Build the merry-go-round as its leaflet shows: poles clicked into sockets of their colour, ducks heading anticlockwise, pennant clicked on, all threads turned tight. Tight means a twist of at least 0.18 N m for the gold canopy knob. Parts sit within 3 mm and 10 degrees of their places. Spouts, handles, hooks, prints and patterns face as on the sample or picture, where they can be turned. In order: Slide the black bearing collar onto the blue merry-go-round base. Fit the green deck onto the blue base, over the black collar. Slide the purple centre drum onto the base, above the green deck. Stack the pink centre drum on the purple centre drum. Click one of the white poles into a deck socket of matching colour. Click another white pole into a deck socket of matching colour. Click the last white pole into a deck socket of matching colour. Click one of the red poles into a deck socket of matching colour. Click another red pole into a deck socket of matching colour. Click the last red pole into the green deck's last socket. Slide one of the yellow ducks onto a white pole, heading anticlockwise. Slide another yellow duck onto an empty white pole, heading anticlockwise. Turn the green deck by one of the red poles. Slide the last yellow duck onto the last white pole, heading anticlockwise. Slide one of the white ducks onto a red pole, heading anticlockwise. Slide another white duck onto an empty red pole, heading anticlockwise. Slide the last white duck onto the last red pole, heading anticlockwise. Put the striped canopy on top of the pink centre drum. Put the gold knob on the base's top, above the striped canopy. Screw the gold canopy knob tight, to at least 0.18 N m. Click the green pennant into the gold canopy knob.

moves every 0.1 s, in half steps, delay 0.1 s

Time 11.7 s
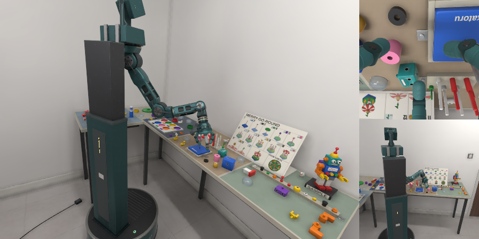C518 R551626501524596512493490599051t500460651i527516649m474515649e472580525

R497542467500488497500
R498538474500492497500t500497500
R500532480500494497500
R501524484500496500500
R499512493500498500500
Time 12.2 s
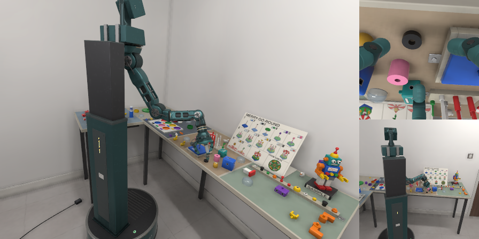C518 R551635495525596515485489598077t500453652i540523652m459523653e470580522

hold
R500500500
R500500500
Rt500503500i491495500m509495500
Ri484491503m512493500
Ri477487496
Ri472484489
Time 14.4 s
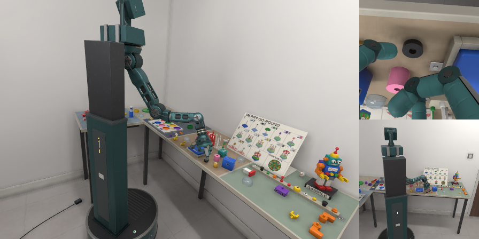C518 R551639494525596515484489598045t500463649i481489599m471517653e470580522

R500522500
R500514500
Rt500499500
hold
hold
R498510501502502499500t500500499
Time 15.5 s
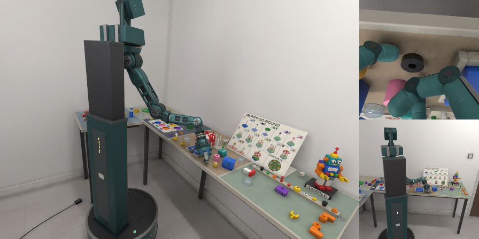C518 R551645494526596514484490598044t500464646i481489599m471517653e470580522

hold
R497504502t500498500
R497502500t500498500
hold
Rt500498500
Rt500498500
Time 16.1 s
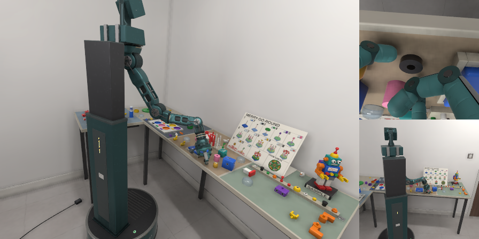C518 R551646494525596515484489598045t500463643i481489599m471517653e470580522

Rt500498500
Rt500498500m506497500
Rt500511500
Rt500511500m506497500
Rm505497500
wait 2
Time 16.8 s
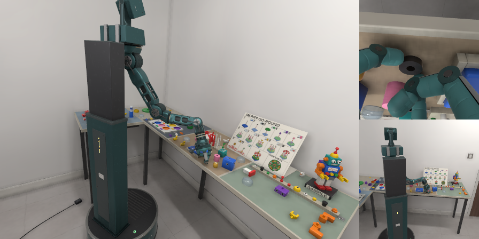C518 R550646494525596515484489598034t500472643i481489599m477513653e470580522

hold
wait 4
R500498500
hold
hold
hold
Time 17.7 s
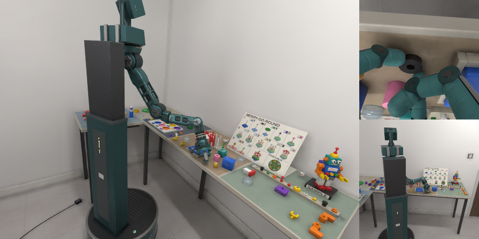C518 R550646494525596515484489598032t500473643i481489599m480512653e470580522

Rt500507501m502499500
Rt500506501
Rt500506501
Rt500506499m504498499
Rt500507497m506496497
Rt500505497m508495496
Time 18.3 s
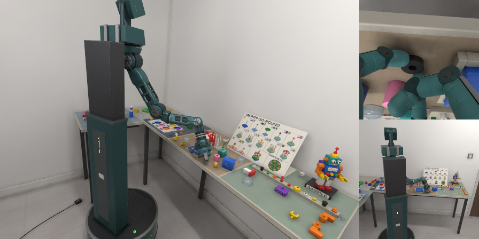C518 R550645494525596515484489598029t500478645i481489599m478513654e470580522

Rt500503498m510494496
Rt500502498
Rt500501498m510494496
hold
hold
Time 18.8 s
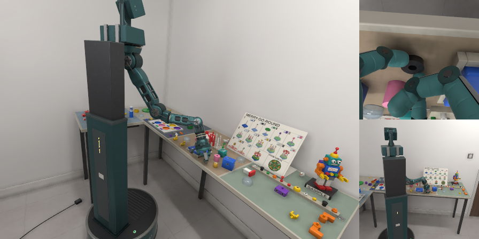C518 R550645494525596515484489598029t500477644i481489599m480512653e470580522

R500480503
R498454504500498500500
R497432512500490500500t500501501m497502501
R496416521500484500500
R493404531500476500500
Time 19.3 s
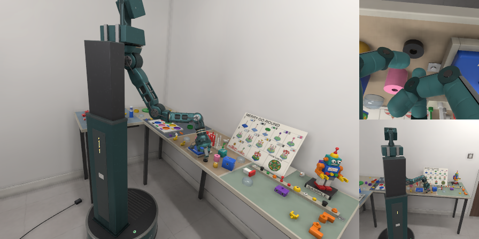C518 R550637495525596515481489598022t500479643i481489599m487508650e469581522

R493400536500470500500m498501501
R491398540500468500500
R492400542501468502500
R490404546501466502500
R488410550501464502500
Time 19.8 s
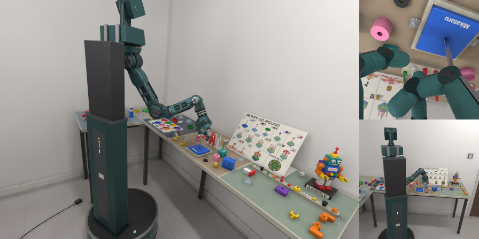C518 R548610505520596521457490590027t500478644i481489599m481511652e470581524

R480428556501464502500
R477448558500466500500
R479468552500472500500
R485482537501480502500
R492492519501490502500
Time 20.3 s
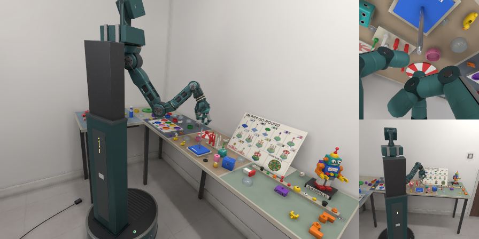C518 R542592521512596526430490571027t500478644i481489599m481511652e474579527

hold
hold
R506516495504500499500
R512532493507500499500
R509540493
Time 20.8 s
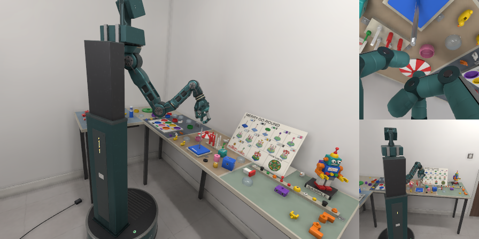C518 R542594522512595528428489568027t500478644i481489599m481511652e473579526

R506538495
R503530498502500499500
R500522500
R500522500
R500524500500500497500
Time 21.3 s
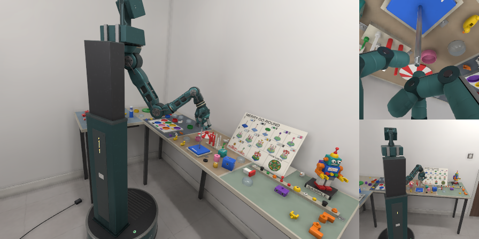C518 R543602521511595530428487568027t500478644i481489599m481511652e470581526

R500526500503502490500
R497526500505502484500
R497526500504500479500
R497528500506500478500
R497528500506500478500
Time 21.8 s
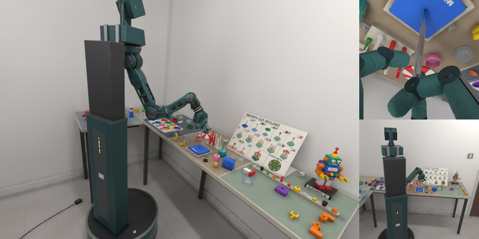C518 R544609521523591533427494568027t500478644i481489599m481511653e459587527

R498532501506500478500
R498550501
R500566500
R500574500
R500574500
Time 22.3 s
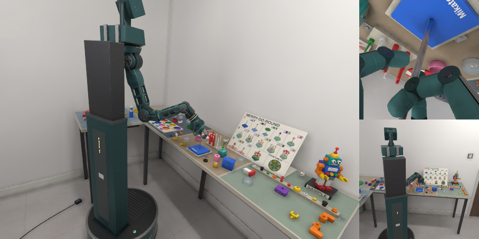C518 R544622521534587536427500568027t500478644i481489599m481511653e449590529

R500572500
R498566501
R498550501
R500534500
R499516498
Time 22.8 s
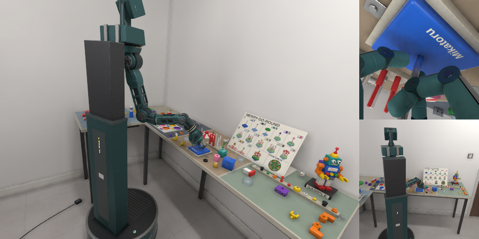C518 R544639521534587536427500568027t500478644i481489599m481511653e447591529

R499504498
Rt500500499
R498502501500500500500t500500498
Rt500492500m495503499
Rt500489503
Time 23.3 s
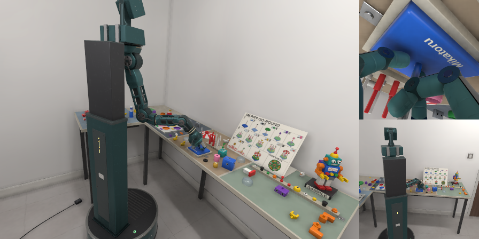C518 R544641521534587536427501568026t500479643i481489599m481511653e447591529

Rt500487504
Rt500486504m493504500
Rt500486504m493504501
Rt500487503m493504501
Rt500488502m493504501
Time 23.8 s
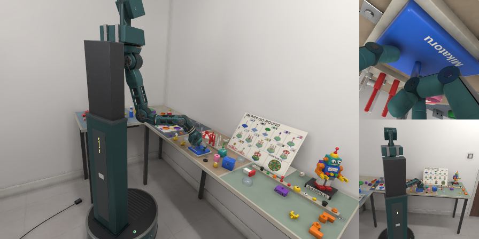C518 R544640521534587536427501568042t500464645i481489599m473515652e447591529

Rt500491500
Rt500494499m497502500
hold
Rt500496500
Rt500495500
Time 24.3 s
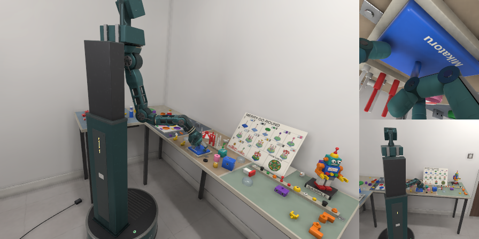C518 R544640521535587536427501568053t500455645i481489599m467519653e447591529

Rt500494500
R499500498
R489480496t500495500
R475456491
R465436487t500497499
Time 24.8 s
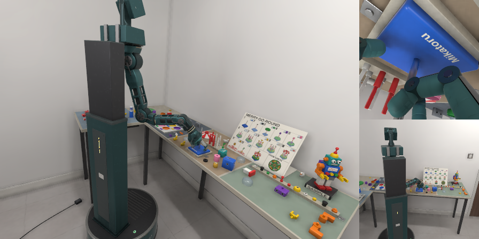C518 R541636520534587536427501568058t500448644i481489599m467519653e445592530

R458430479
R468452459498504507500
R486480440495508514500
R518500425494516522500
R544514420492524529500
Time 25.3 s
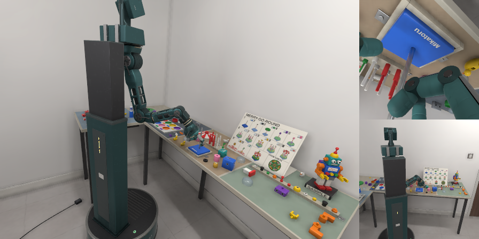C518 R536626508528591531432496573059t500447644i481489599m467519653e448590526

R562524429492528529500
R561532445496530524500
R547536463497524512500
R530534479498514504500
R512522493497506500500
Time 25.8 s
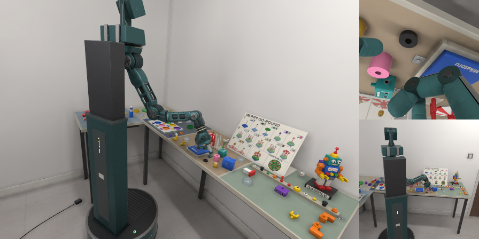C518 R548634494518596524450488586059t500447644i481489599m467519653e467582519

hold
hold
R500500500
Rt500508500m505497500
Rt500514500
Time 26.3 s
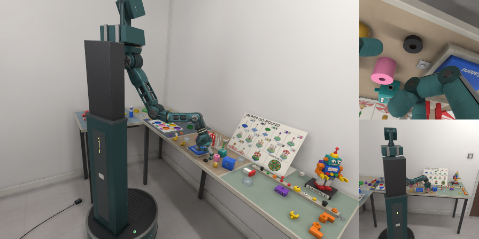C518 R549636494518596522451489587059t500447644i481489599m467519653e468581519

Rt500514500
Rt500513500
Rt500509500
hold
hold
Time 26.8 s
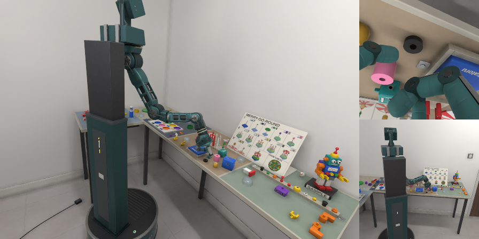C518 R549636494518596522451489587042t500467644i481489599m472516653e468581519

hold
Rt500500501
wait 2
R501510502
R502520503
R502524503
R501524502
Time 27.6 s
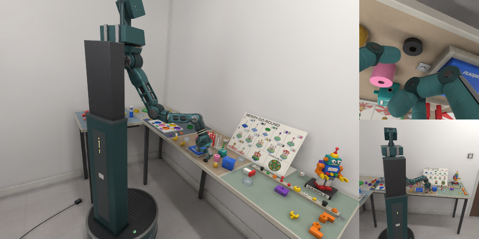C518 R549638494518596523451489587042t500467645i481489599m472516653e468581519

R500524500
R498522501
R497514500
hold
R500500500
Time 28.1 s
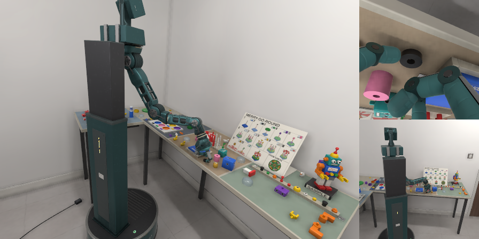C518 R549644494518596522451489587042t500467645i481489599m472516653e468581519

hold
R500500500
R500510500
R500518500
R502514499
hold
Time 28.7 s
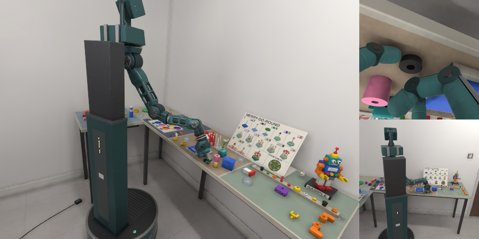C518 R550646494518596522451489587041t500468644i481489599m472516653e469581519

R498504501t500499499
Rt500497499
Rt500496499
R498500501497502500500t500497499
R501498502496502501500t500498499
R501498502t500501500
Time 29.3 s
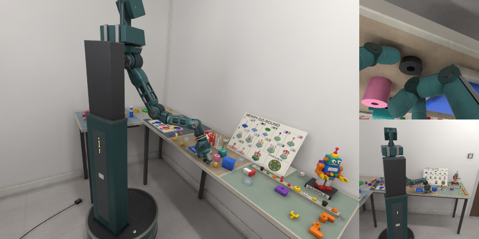C518 R549646494519596521452490587042t500466642i481489599m472516653e468581519

Rt500502502
hold
hold
Rt500510500m505497501
Rt500510499
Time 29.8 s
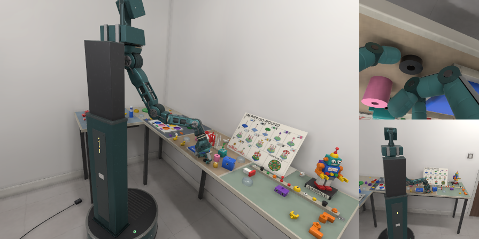C518 R550646494518596520452491587041t500468644i481489599m472516653e469581520

Rm506497500
Rm505497499
hold
Rt500501500m503498499
Rt500502500m504498499
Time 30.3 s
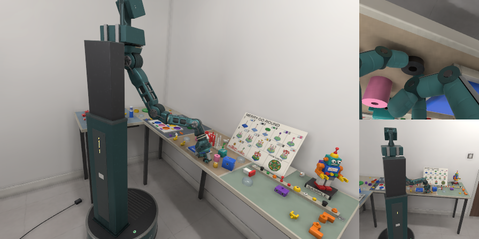C518 R549646494518596520452491587030t500477643i481489599m478513653e469581520

Rm506497499
Rm507496498
hold
Rm507496497
R500500500
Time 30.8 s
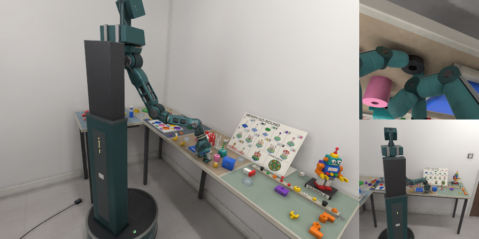C518 R550646494518596520452491587029t500477643i481489599m480512653e469581520

Rt500494503m495503500
Rt500490502m495503499
Rt500492501
Rt500494499m496502500
Rt500496499m499501501
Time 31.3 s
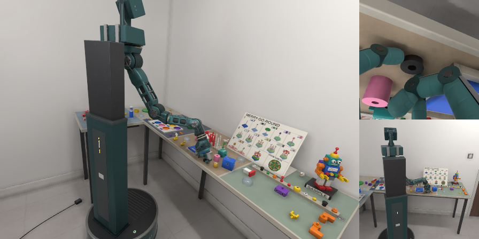C518 R550646494518596520452491587036t500470645i481489599m476514652e469581520

Rt500500499
Rt500506498
Rt500508498
Rt500504500
hold
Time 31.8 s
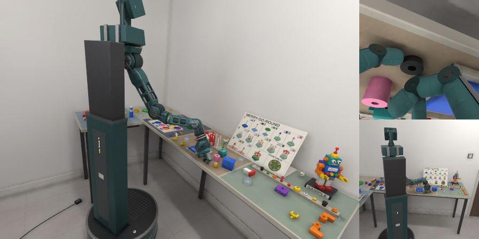C518 R550646494518596520452491587036t500472642i481489599m475515653e469581520

Rt500498502
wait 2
R496500501497500500500t500499501
R494502502494500499500
hold
Rt500501499
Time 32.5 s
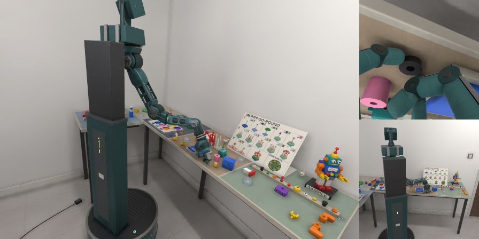C518 R549646494519597518452493587036t500472645i481489599m475515653e468582521

Rt500500499
Rt500499499
Rt500507499m506496500
Rt500507500
Rm506496499
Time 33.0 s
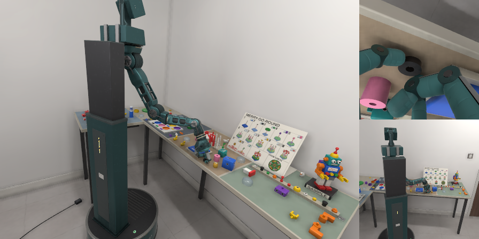C518 R549646494519597518452493587033t500475643i481489599m476514653e467582521

Rm507496499
Rt500504499m508495498
Rt500505497m509495497
Rm510494496
hold
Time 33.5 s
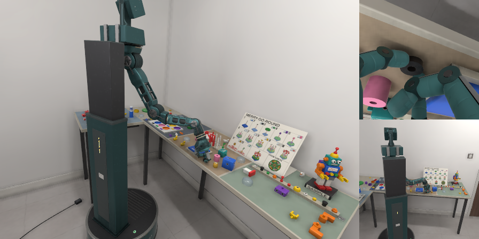C518 R549646494519597518452493587029t500478644i481489599m478513654e468582521

Rt500506497
hold
Rt500507497
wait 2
R498496501
R498490501
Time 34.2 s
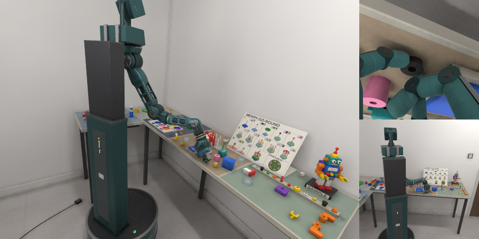C518 R549646494519597518452493587029t500478644i481489599m478512654e468582521

R500482500
R500480500
R500486500
hold
hold
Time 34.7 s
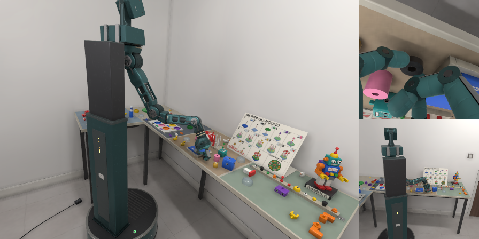C518 R549642494519597518452493588029t500478644i481489599m479512654e467582521

hold
R499478506500498500500
R498452514500494500500
R497424525500492500500
R494404535500490503500
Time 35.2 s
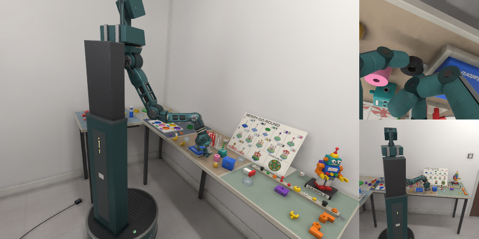C518 R548635496518597518450493586029t500478644i481489599m479512654e467582521

R494392541500486503500
R493386543501484502500
R493386543501484502500
R493390546500484503500
R487408558500482503500
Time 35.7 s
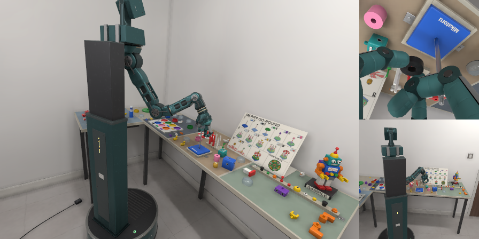C518 R546603509514597520438493578029t500478644i481489599m479512654e472580524

R482430568501480504500
R484454561502484503500
R489472544501488502500
R494488522
R499496506
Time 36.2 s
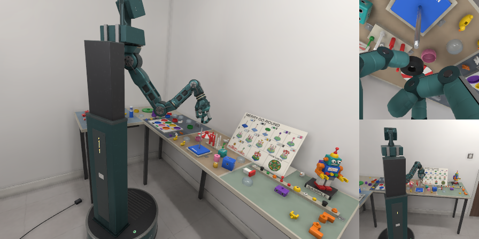C518 R542591522510597521429492570029t500478644i481489599m479512654e475578528

hold
hold
R499516498
R499532498
R499538498
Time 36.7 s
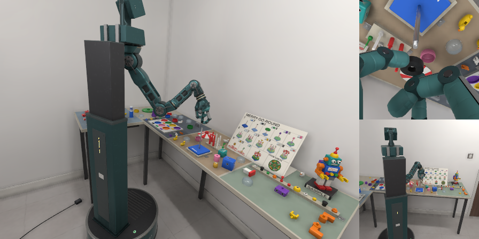C518 R542593522510597522429492570029t500478644i481489599m479512654e475578528

R499536498
R499530498
R498524501
R500522500
R500524500499500498500
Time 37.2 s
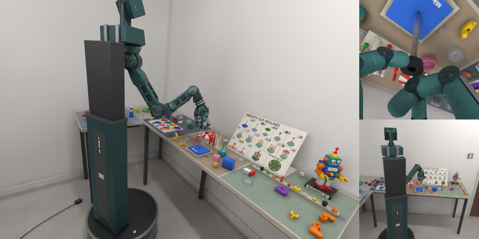C518 R542602522510597522429492570029t500478644i481489599m479512654e470581529

R497524500501500492500
R497522500503500485500
R497522500504500479500
R497524500506500478500
R499524498506500478500
